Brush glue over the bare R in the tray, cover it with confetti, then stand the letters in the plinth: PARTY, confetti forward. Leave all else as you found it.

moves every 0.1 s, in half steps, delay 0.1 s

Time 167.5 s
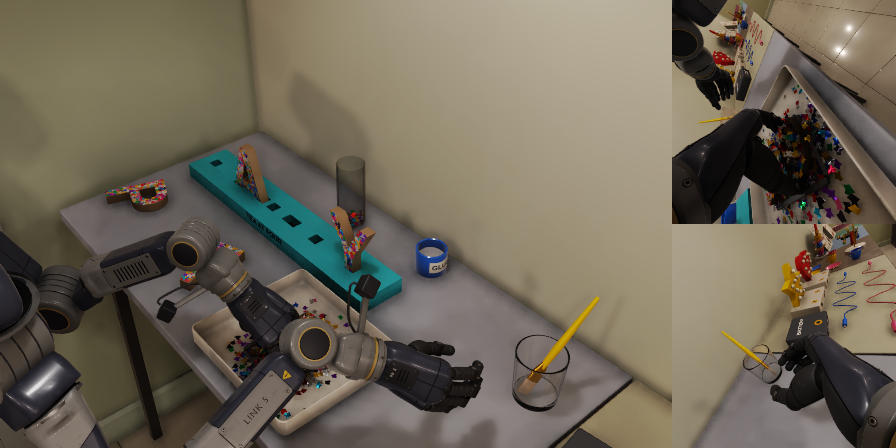C536 R541701440563547562568504427032t515523624i521571625m504570625r488571622l472573609e441710377 L473725469531591527436500577090t515503624i524397625m506401625r490459566l479461559e377714490

Lm500506500
Lt500498501i500502501m500501501
Lt500490501i500506501m500503500r500500499
Lt501484501i500509502m500505500r500500497l501499498
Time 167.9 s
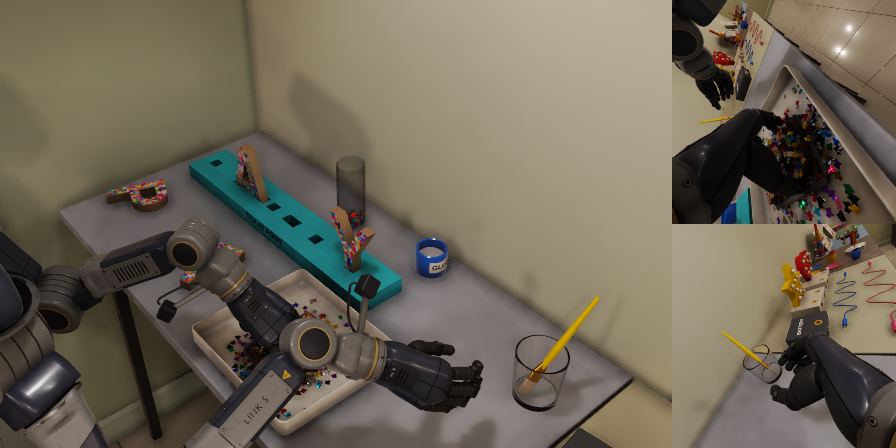C536 R541701440563547562568504427032t515523624i521571625m504570625r488571622l472573609e441710377 L473725469531591527436500577087t515502624i524397625m506404625r490459566l479461559e377714490

Lt501481501i500510502m500508500
Lr500500497l501499497
Lr500500497
Ll500500498
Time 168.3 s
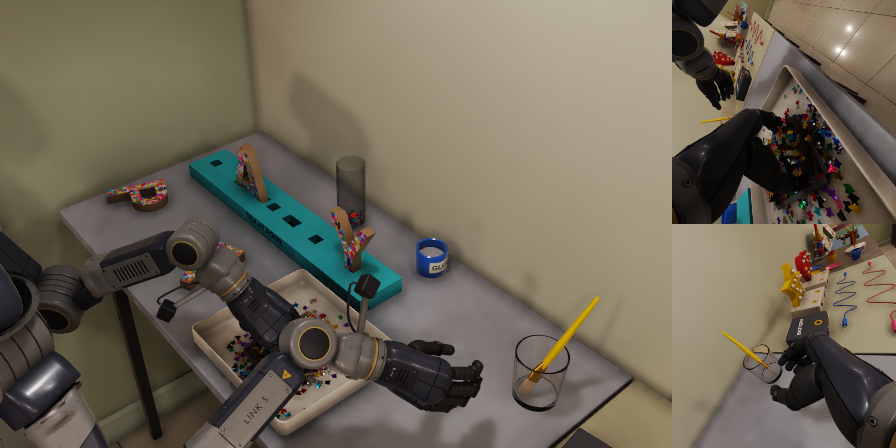C536 R541701440563547562568504427032t515523624i521571625m504570625r488571622l472573609e441710377 L473725469531591526436500577084t514500624i524398625m507404625r490459563l479460556e377714490

Lr500500497l500500498
hold
Lr500500497l500499498
hold
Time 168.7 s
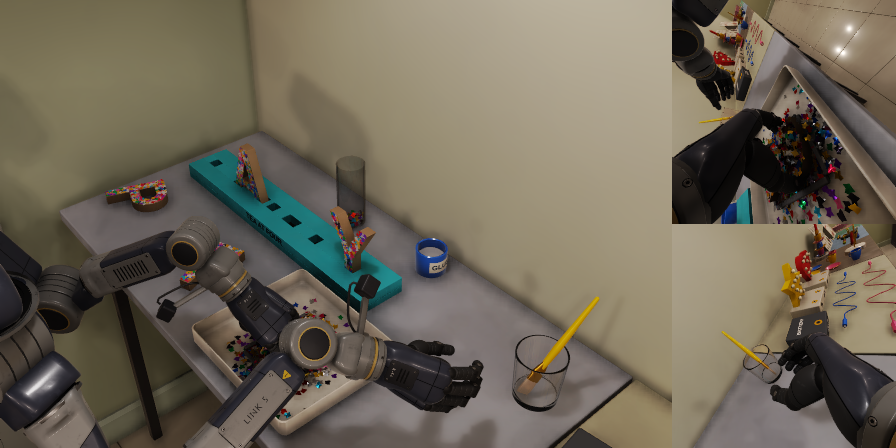C536 R541701440563547562568504427032t515523624i521571625m504570625r488571622l472573609e441710377 L473725469531591526436500577084t514500624i524398625m507404625r490460560l479460554e377714490

L496498500r500499497l500499498
L497484499
L498468501497498499500
L498456501493492494500t501484500i500506501r500499499l500499499
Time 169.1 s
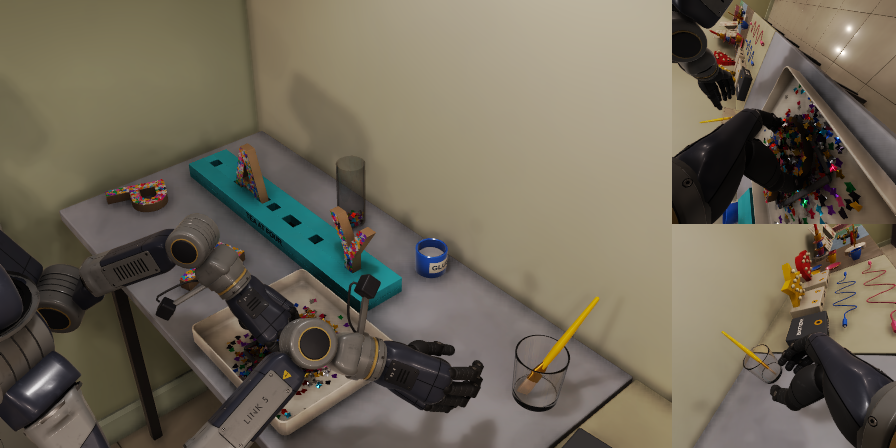C536 R541701440563547562568504427032t515523624i521571625m504570625r488571622l472573609e441710377 L473722469531591526435501576081t515499625i524402626m507403625r490459557l478459552e378713490

L498456501487484490500
L500464500483478485500
L500476500480474482500r500499499
L497482499480472482500
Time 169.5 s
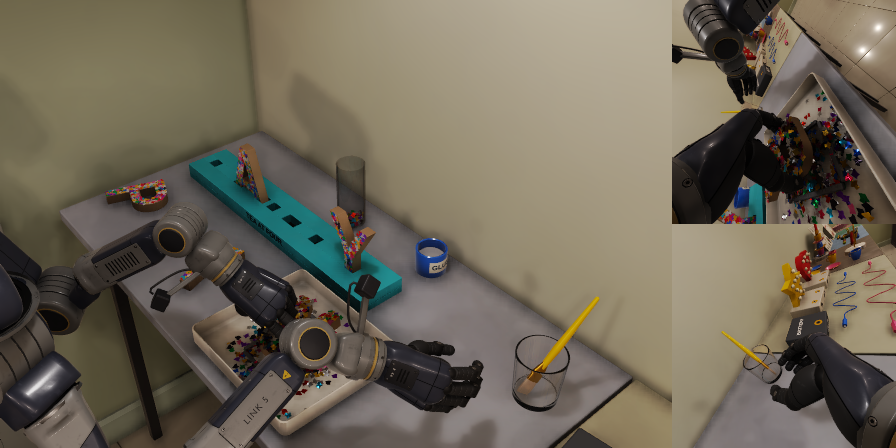C536 R541701440563547562568504427032t515523624i521571625m504570625r488571622l472573609e441710377 L474714469537591520425516564081t515499625i524402626m507403625r490458557l478458551e375715489

L497482499480474482500
L500480500480474482500
L500482500480474484500
L498484501480474484500
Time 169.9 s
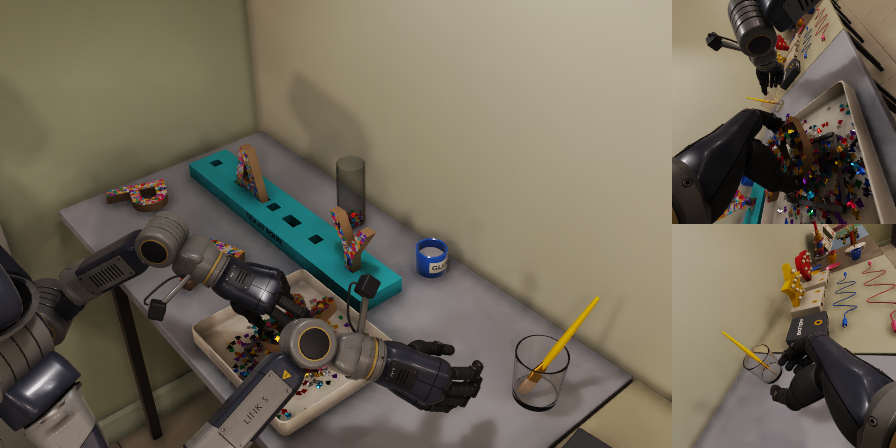C536 R541701440563547562568504427032t515523624i521571625m504570625r488571622l472573609e441710377 L474710468545588514417535544081t515499625i524402626m507403625r490457556l478458551e369719486

L498484501480474482500
L498482501482474482500
L498484501482474483500
L498484501480474484500
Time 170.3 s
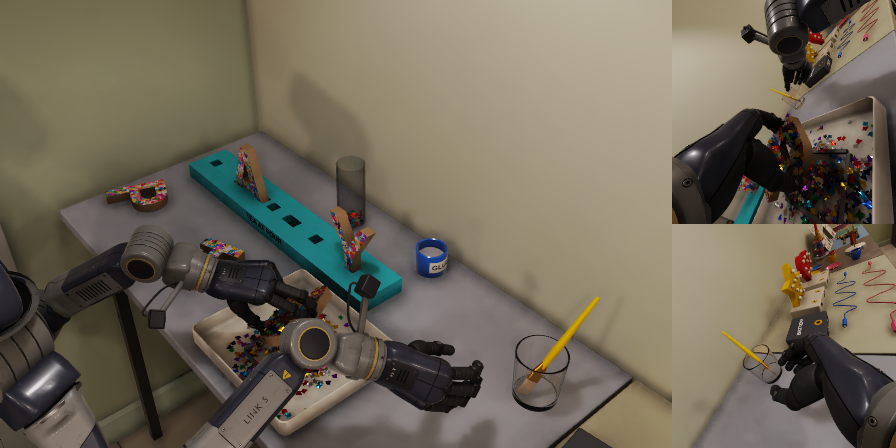C536 R541701440563547562568504427032t515523624i521571625m504570625r488571622l472573609e441710377 L475707468553584511416551520081t515499625i524402626m507403625r490457556l478458551e364722483

L498484501480474482500
L498484501480474482500
L498484501480474482500
L498486501480474484500
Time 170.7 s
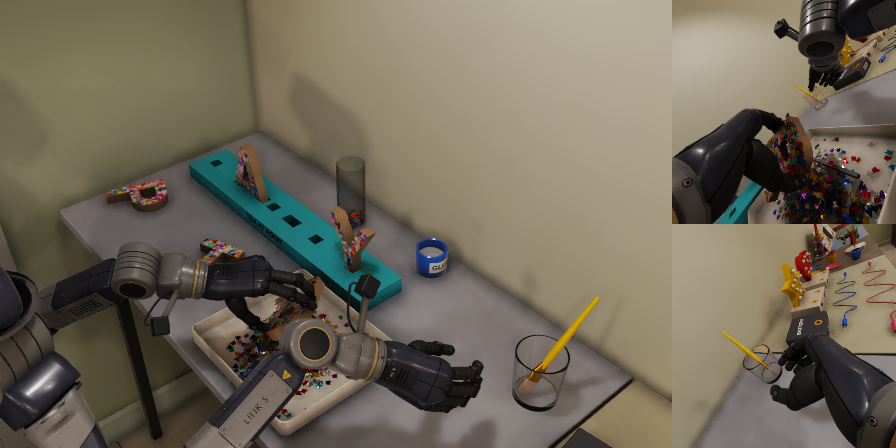C536 R541701440563547562568504427032t515523624i521571625m504570625r488571622l472573609e441710377 L475703469562578510422563495081t515499625i524402626m507403625r490457556l478458551e360724479

L498488501480474484500
L498486501480474482500
L499486503480474482500
L499488503480474482500
